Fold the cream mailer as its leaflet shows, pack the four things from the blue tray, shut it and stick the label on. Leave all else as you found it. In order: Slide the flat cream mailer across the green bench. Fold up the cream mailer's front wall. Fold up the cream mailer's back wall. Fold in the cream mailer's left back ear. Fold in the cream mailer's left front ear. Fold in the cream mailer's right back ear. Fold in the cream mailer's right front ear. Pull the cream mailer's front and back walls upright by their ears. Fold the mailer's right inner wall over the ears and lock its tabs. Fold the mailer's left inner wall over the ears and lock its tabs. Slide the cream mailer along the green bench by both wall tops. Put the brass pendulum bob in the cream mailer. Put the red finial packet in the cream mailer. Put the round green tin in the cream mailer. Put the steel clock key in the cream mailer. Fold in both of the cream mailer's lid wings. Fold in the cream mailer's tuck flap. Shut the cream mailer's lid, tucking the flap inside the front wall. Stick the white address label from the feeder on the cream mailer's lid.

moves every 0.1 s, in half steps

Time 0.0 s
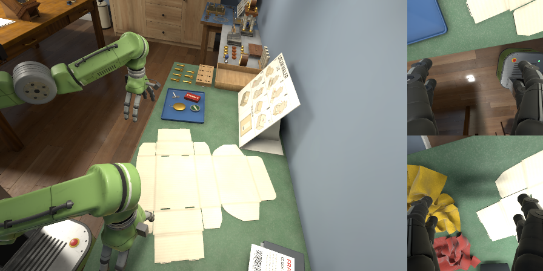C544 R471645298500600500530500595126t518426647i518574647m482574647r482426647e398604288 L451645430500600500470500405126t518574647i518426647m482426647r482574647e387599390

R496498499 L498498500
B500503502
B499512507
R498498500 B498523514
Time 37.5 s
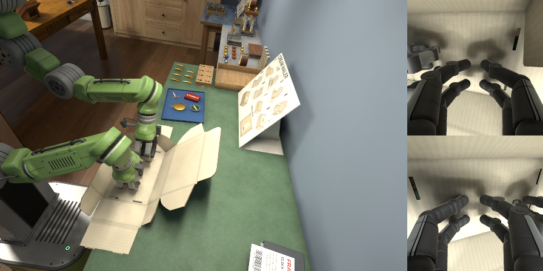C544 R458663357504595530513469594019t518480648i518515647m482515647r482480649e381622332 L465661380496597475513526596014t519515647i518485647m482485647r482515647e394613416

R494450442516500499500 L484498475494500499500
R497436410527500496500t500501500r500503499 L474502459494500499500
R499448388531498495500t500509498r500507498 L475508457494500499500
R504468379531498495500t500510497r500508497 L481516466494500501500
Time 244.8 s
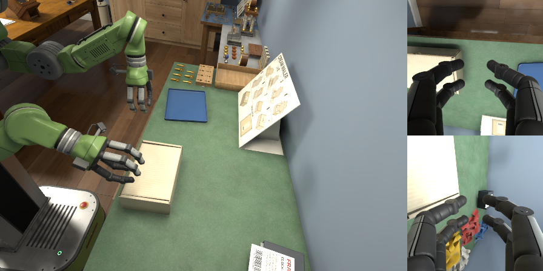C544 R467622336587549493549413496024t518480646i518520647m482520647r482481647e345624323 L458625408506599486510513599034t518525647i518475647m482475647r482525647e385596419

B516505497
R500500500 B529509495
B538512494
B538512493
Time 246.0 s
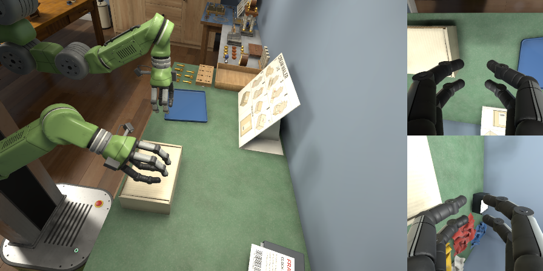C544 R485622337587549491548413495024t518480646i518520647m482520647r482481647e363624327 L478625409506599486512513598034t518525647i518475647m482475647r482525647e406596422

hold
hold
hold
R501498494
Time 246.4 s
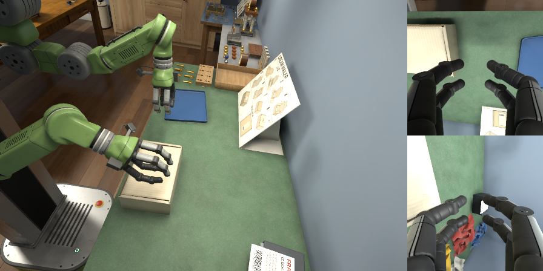C544 R486622337587549491548413495024t518480646i518520647m482520647r482481647e363624327 L478625410506599486512513598034t518525647i518475647m482475647r482525647e405596422

R532502469500506502500
R561504439501512504500
R573504427501512506500
R571502425501512504500
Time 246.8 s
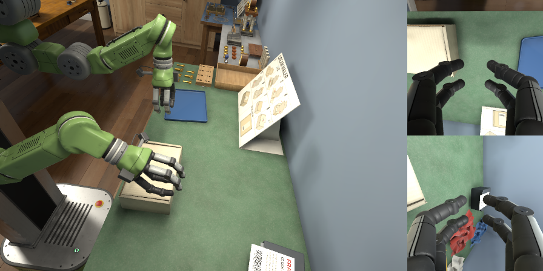C544 R497623326585551486551414491024t518480646i518520647m482520647r482480647e374623328 L479625410505599486512513598034t518525647i518475647m482475647r482525647e406596422

R568500424501514504500
R567500426501514504500
R571506427501514504500
R574514431501512506500
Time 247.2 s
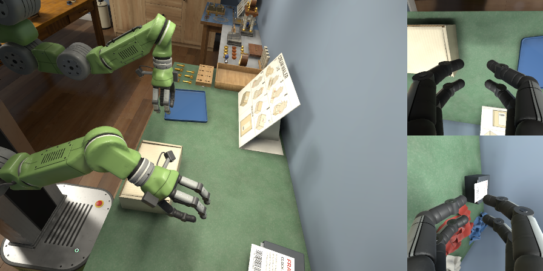C544 R512625310581555478552416485024t518480646i518520647m482520647r482480647e390619326 L479625409506599486512513598034t518525647i518475647m482475647r482525647e405596422

R577528442501508506500
R575544454501506506500
R573558466503504509500
R565560476503500509500
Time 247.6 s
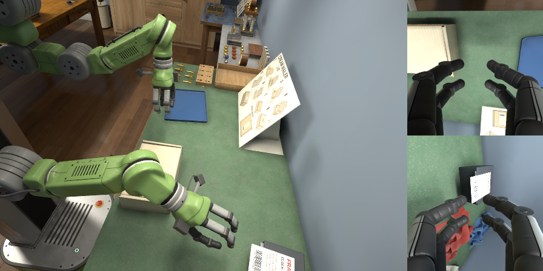C544 R529634299576560475557420481024t518480646i518520647m482520647r482480647e406613322 L479625409506599486512513598034t518525647i518475647m482475647r482525647e405596422

R538538488
R511514498
hold
hold
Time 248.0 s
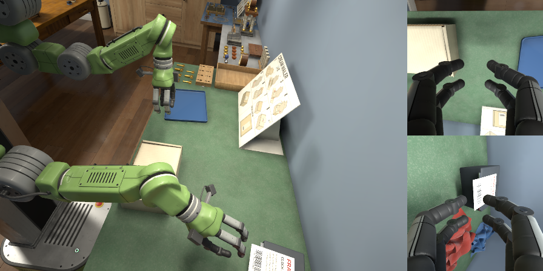C544 R534639298575561476558421481024t518480646i518520647m482520647r482480647e410611321 L479625409506599486512513598034t518525647i518475647m482475647r482525647e405596422

hold
R498500500
R500500500
R502500502
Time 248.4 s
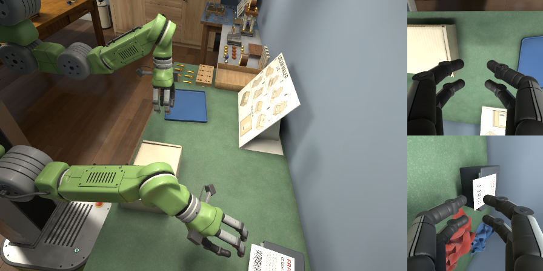C544 R534640298575561476558421481024t518480646i518520647m482520647r482480647e411611321 L479625409506599486512513598034t518525647i518475647m482475647r482525647e405596422

hold
hold
hold
R511516496499500494500
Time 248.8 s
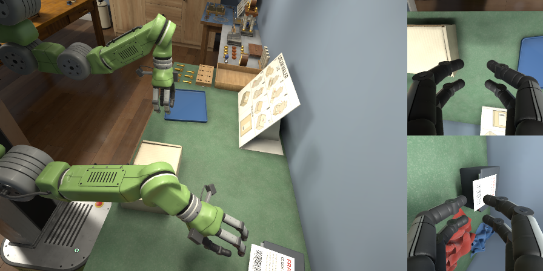C544 R535640298576561476558421481024t518480646i518520647m482520647r482480647e411611321 L479625410506599486512513598034t518525647i518475647m482475647r482525647e405596422

R526534490496500487500
R531540487495498483500
R530536489495498483500
R528526491496498489500
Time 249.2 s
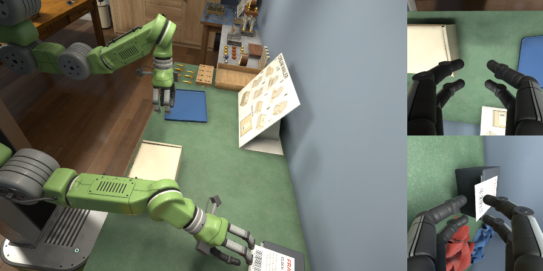C544 R542648295582552475549414485024t518480646i518520647m482520647r482480647e413612320 L479625409506599486512513598034t518525647i518475647m482475647r482525647e405596422

R524512492
R522504491
R521502493500500498500
R513500496
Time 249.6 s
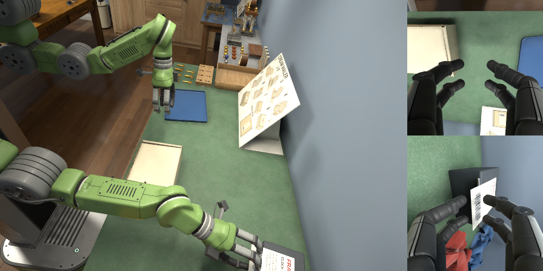C544 R548650294583550475548414485024t518480646i518520647m482520647r482480647e419609319 L479625409506599486512513598034t518525647i518475647m482475647r482525647e405596422

R502500498
hold
Rt500502500i500497500m500497500r500503500
Rt500504500i500495500m500495500r500505500
Rt500504500i500495500m500494500r500505500
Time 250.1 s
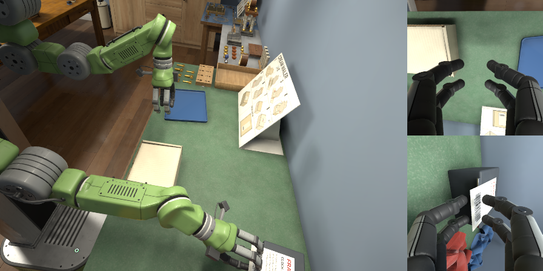C544 R548650294583550475548414485020t518482646i518518647m482518647r482483647e419608319 L479625409506599486512513598034t518525647i518475647m482475647r482525647e405596422

Rt500504500i500495500m500494500r500505500
Rt500504500i500495500m500494500r500505500
Rt500504501i500495500m500494500r500505500
Rt500504501i500495500m500494500r500505500
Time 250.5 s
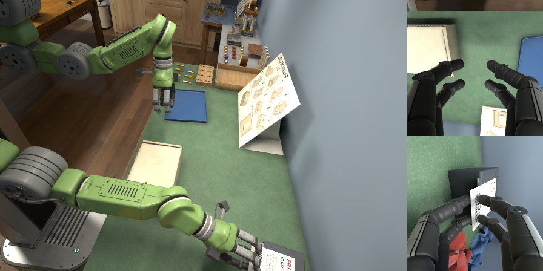C544 R548650294583550475548414485009t518487647i518512647m482511647r482489647e419608319 L479625409506599486512513598034t518525647i518475647m482475647r482525647e405596422

Rt500505500i500495500m500494500r500505500
Rt500506500i500495500r500505500
Rt500506500i500495500m500499499r500501500
Rt500503498i500495497m500493496r500506497
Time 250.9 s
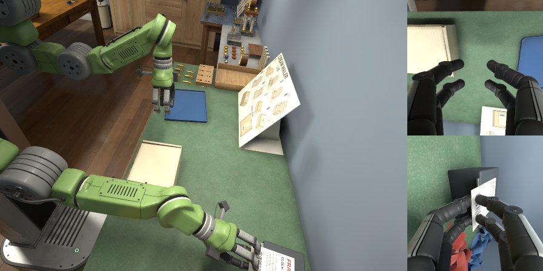C544 R548649294583550475548413485000t518492648i518508647m482508648r482492648e419608319 L479625409506599486512513598034t518525647i518475647m482475647r482525647e405596422

Ri500495497m500492496
hold
Rm500494498
Ri500496498
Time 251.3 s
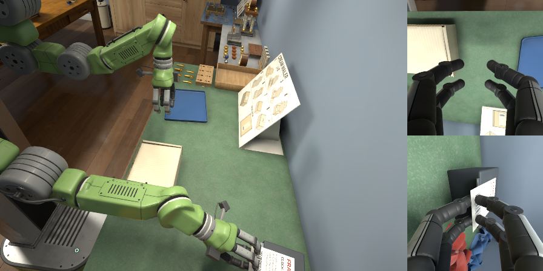C544 R548649294583550475548413485000t518492646i518507646m482507647r482492646e419608319 L479625409506599486512513598034t518525647i518475647m482475647r482525647e405596422

hold
hold
R498490500498500498500
R498480500499500494500
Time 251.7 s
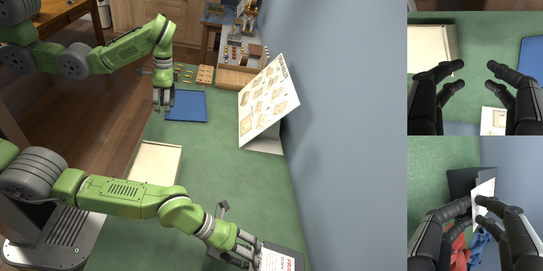C544 R548648294583549474547413486000t518492646i518507646m482507647r482493646e419609319 L479625409506599486512513598034t518525647i518475647m482475647r482525647e405596422

R500466500497500491500
R500458500498500489500
R500448500498500489500
R498444500497500491500
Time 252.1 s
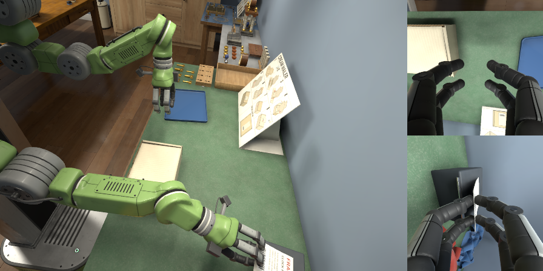C544 R548639293586543473541410487000t518493646i518506646m482506647r482493646e417610319 L479625409506599486512513598034t518525647i518475647m482475647r482525647e405596422

R498432500
R494428501498500498500
R494424501
R493428503
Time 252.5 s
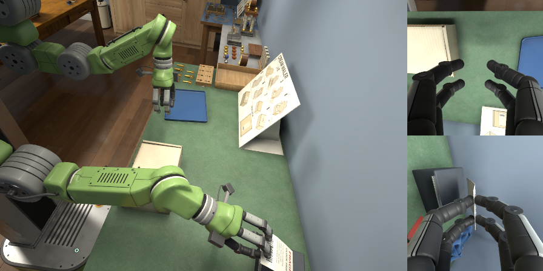C544 R548624294587541473539409488000t518493646i518506646m482506647r482493646e416608320 L479625409505599486512513598034t518525647i518475647m482475647r482525647e405596422

R494454501
hold
R498498500
hold
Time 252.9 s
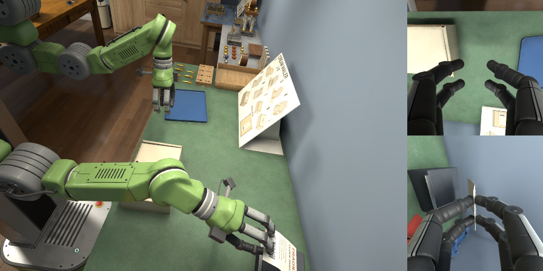C544 R547620294587541473539409488000t518493646i518506646m482506647r482493646e417606320 L479625409506599486512513598034t518525647i518475647m482475647r482525647e405596422

hold
hold
hold
R498496502
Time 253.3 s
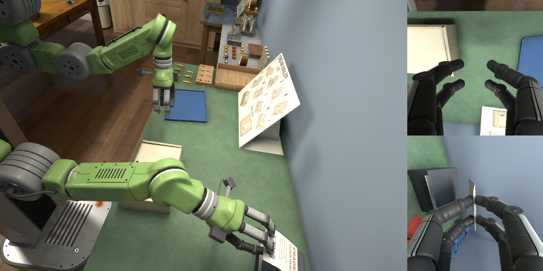C544 R547620294587541473539409488000t518493646i518506646m482506647r482493646e417606320 L479625409506599486512513598034t518525647i518475647m482475647r482525647e405596422

hold
R498496500
hold
hold
R449492516502500502500 L502504486500500502500
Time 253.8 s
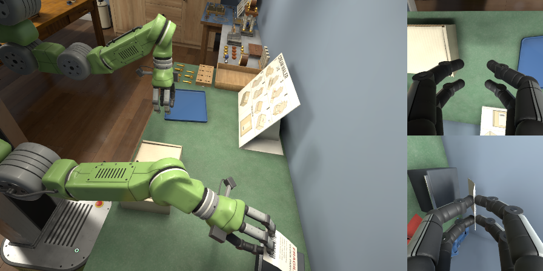C544 R548620294587541473539409488000t518493646i518506646m482506647r482493646e417606320 L479625409506599486512513598034t518525647i518475647m482475647r482525647e405596422

R402488530 L505508472499500504500
R384490539501498504500e447532511 L504508466501500504500e514492486
R389490546501496504500e418544519 L504508466501500504500e514494486
R397498560502494502500e417542521 L508510467499500504500e516496487
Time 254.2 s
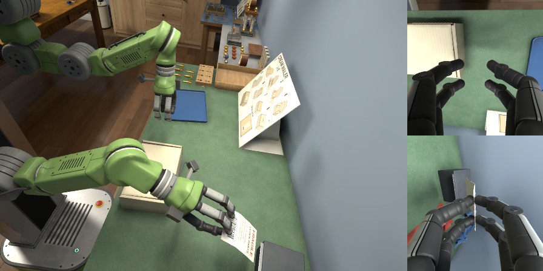C544 R525617302586544475542410488000t518493646i518506646m482506647r482493646e399616323 L480627403502599487512513598034t518525647i518475647m482475647r482525647e408595420

R405508571501492504500e419532521 L510512467499498504500
R412506578499490504500e458514511 L510510467e514492486
R413510581499488504500e466516510 L508512467500500502500e513490486
R411512582502486502500m500494497 L506510466499500504500e514488486
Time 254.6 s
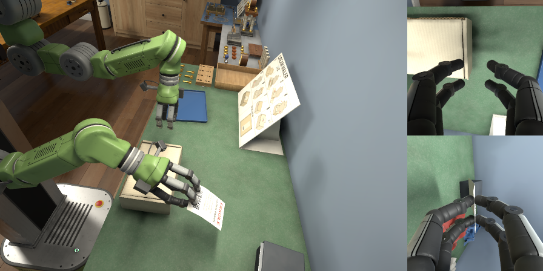C544 R504620321587547482546412491000t518493646i518506646m482506647r482493646e382623327 L483631395498599487511513599034t518525647i518475647m482475647r482525647e411593417

R411512582502486500500e452510506 L506508466499500504500e516486487
R413514583500488500500 L506508466499500504500e514486486
R413520583499490496500 L508510467
R415526583500492490500 L508510467500500502500
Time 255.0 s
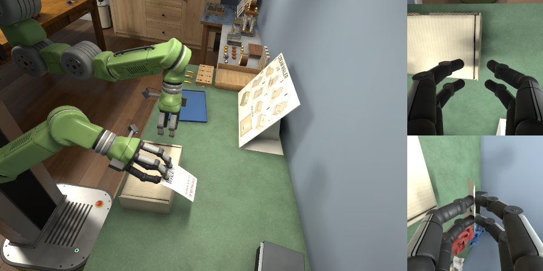C544 R488622337588546489546411494000t518493646i518506646m482505646r482493646e365627328 L484633388495599487510514599034t518525647i518475647m482475647r482525647e415590414

R418534579499496484500 L506510466499500504500
R425536573499498482500 L508510467501498504500
R437534562499498482500 L507510469
R456526545498498486500 L503506480500500502500
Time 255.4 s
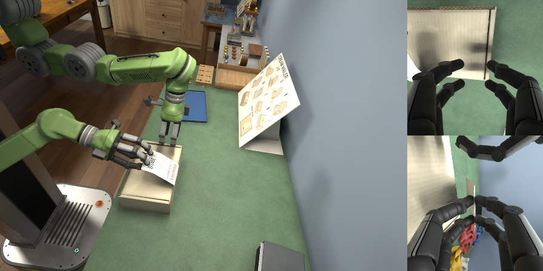C544 R471630353594534490533406496000t518493646i518506646m482505646r482493646e350630321 L486636380492599488509513599034t518525647i518475647m482475647r482525647e418589410

R473514530499498492500
R486506514
hold
hold
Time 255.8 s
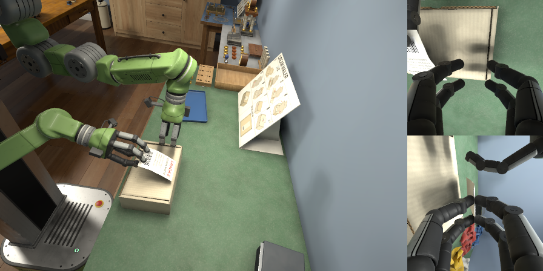C544 R469631356594531490531405496000t518493646i518506646m482505646r482493646e348630319 L486635380491599487509514599034t518525647i518475647m482475647r482525647e419589410

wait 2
Rm500496498
L500498502
R498500502 L502500502
hold
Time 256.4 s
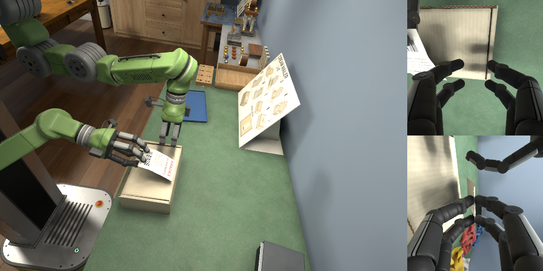C544 R469631356594532490531405496000t518493646i518506646m482506646r482493646e348630319 L487636380491599487509514599034t518525647i518475647m482475647r482525647e419589410

R500500500
hold
hold
R496512501500498502500 L495500481503500505500
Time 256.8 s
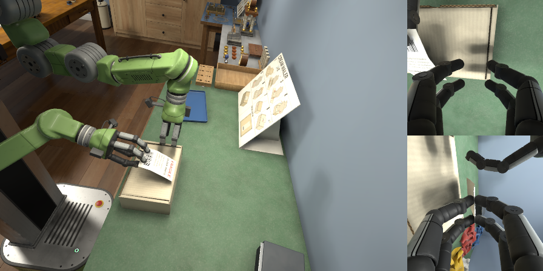C544 R469631356594532490531405496000t518493646i518506646m482506646r482493646e348630319 L487636380491599487509514599034t518525647i518475647m482475647r482525647e419589410

R494526499499496506500 L489502456507500509500
R490530498500498514500 L485504433512500514500
R488528498502500523500 L483506418513500518500e536468441
R486522500502500525500 L483506410515500519500e544472434
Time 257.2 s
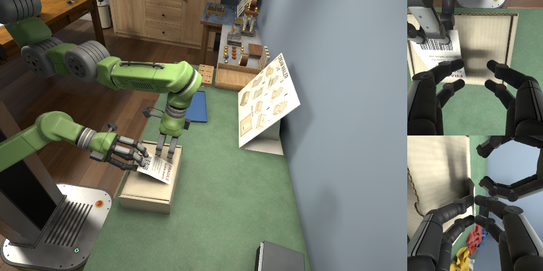C544 R467638356591541492541409497000t518493646i518506646m482506646r482493646e348630319 L484637367481598495508507599034t518525647i518475647m482475647r482525647e425583401

R488516502503500521500 L484512416513500518500e542480434
R491510503e507504505 L485524443508500512500e528498454
L491534470503500505500
L495540491
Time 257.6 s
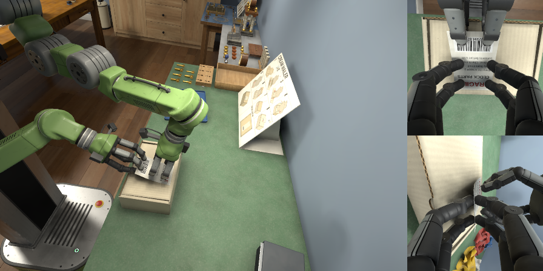C544 R466641355587549492549413496000t518493646i518506646m482506646r482493646e349629320 L481642354471596503508500600034t518525647i518475647m482475647r482525647e431582390

L496540499
L497526504
Ri500498499m500496499r500506497 L497516504500500500500
Lm500499501r500501501
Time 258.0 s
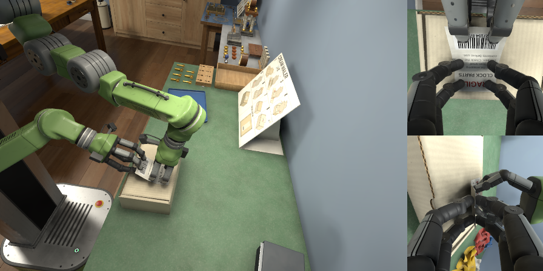C544 R466641356587549492549413496000t518492646i518506646m482506646r482492647e349629320 L481646354472596502508500600034t518525647i518475646m482476646r482524646e432584390

Lt501500500r500502501
Ri500499500m500497499r500504498
Rt500501500m500499500r500501500
Rt500499500i500501500m500501500r500499500 Lm500498502r500502502
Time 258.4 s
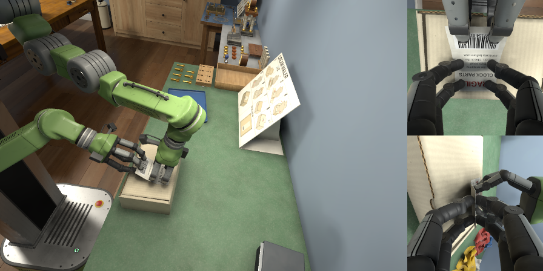C544 R466641356587549492549413496000t518492646i518507646m482506647r482492646e349629320 L481646354473596502508500600034t519525647i518475646m482476646r482524646e432585390

Rt500498500m500501500r500498500
Rt500498500i500502500m500502500r500498500 Lm500497502
Rt500498500i500503500m500503500r500498500
Rt500495500i500506500m500508500r500494500 Lr500503502
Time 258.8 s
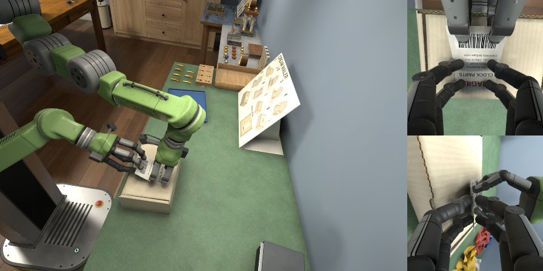C544 R465640356587549492549413496004t518489647i518508646m482508647r482489647e349629320 L481646354473596502508500600034t519525647i518475646m482476646r482524646e431585390

Rt500488499i500512500m500513499r500488499 Lt499500500m500496502
Rt500487499i500511501m500511500r500488499
Rt500490499r500490499
Lm500495502
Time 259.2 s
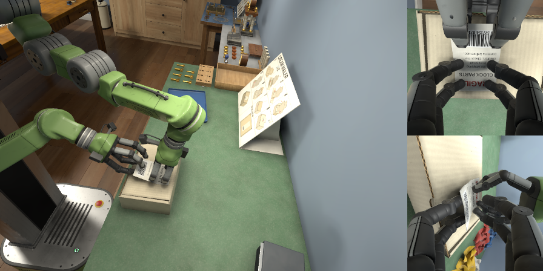C544 R466640356587549492549413496029t518475646i518520646m482520646r482476646e349629320 L481646354473596502508500600034t518525647i518475646m482476646r482524646e431585390

Rt500502500i500496499m500496499r500504499 Lr500504502
Rt500505500r500507499
Lm500494502
R498500502500500502500
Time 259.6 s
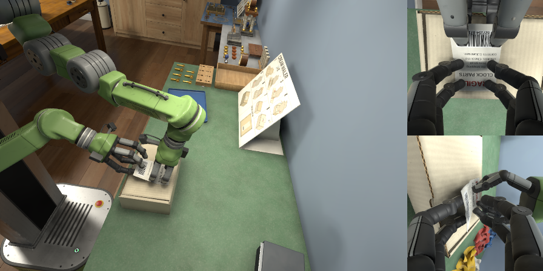C544 R466640356587549492549413496023t518478646i518516646m482516646r482479646e349629320 L481646354473596502508500600034t518525647i518475646m482476646r482524646e431585390

Rt500501500r500503500
Rm500499500 Lr500505502
Rt500502500i500499500 Lm500493502
R492498501
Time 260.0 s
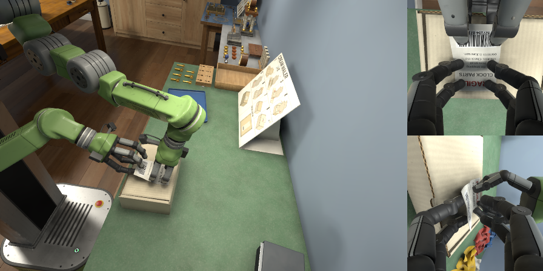C544 R465640356587550492549413496021t518479646i518516646m482516646r482481646e349629320 L481646354473596502508500600034t518525647i518475646m482476646r482524646e431585390

R484498501t500501500
R475500502 Lm500492502r500506502
R467498503
R459494503i500503501m500503501r500501499
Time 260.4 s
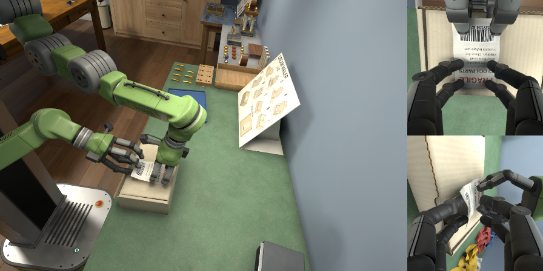C544 R462641356587549492549413496021t518478647i518515646m482515646r482480647e347629318 L482646354473596502508500600034t518525647i518475646m482474647r482525646e431584390

R457496505i500500501m500500501r500503499
R459496505i500505501m500505501r500499500 Lm500496501
R469498503r500498500 Lm500497501
R484498501t500499500i500504500
